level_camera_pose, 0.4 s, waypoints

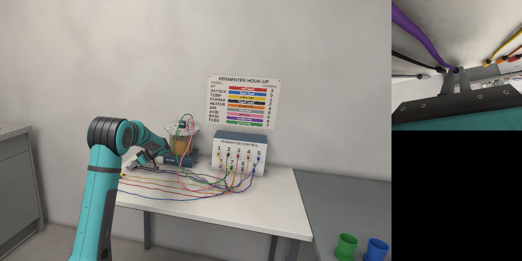R -339 630 1290, -78 61 14, -18 0 -98, 12. Camera 652, 1 30 95, 100 -4 0
R415658572422561514482500402012

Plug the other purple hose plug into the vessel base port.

R426621573436575517495517402000
